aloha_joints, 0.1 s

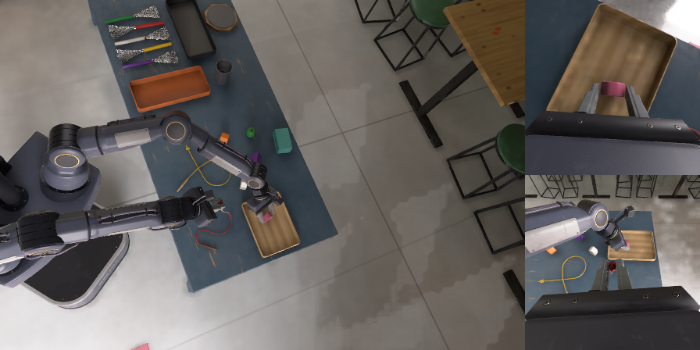R joints -48 58 -7 61 6 28 157, 556 297 277, 42 62 -66, 85 -53 5, 12. L joints 37 66 34 43 -34 46 145, 713 432 35, 48 -15 -86, -30 -96 0, 43. Torso joints 508. Camera 633 -118 1604, -1 40 -92, 85 49 20
[0.640, 1.158, 0.589, 0.756, -0.600, 0.808, 2.538, 0.39, -0.835, 1.004, -0.117, 1.062, 0.098, 0.491, 2.749, 0.11, 0.508]

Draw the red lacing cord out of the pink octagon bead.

[0.641, 1.157, 0.588, 0.759, -0.600, 0.807, 2.539, 0.55, -0.836, 1.083, -0.131, 1.046, 0.107, 0.529, 2.754, 0.00, 0.508]
